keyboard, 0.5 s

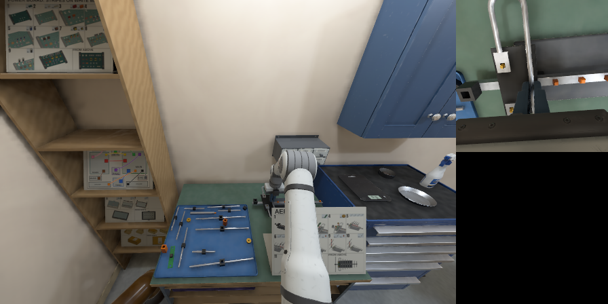R 277 743 670, 1 100 0, 100 -1 2, 6. Base. Camera 1619, 0 51 86, 100 0 0

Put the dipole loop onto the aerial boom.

> f9 z18
